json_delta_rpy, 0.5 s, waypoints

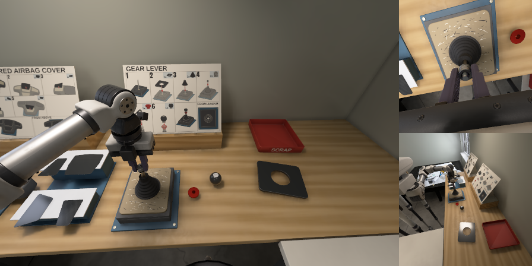R 548 241 175, 0 -1 -100, 20 -98 1, 21. Base. Camera 255 13 576, 76 12 -63, 15 -99 0

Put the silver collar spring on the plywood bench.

{"arm": {"position": {"x": 36.3, "y": -53.7, "z": 57.1}, "rotation": {"roll": 0.0, "pitch": 0.1, "yaw": 0.0}, "grip": 0.15}, "base": {"forward": 0.1, "left": 0.0, "turn_left": 0.0}}
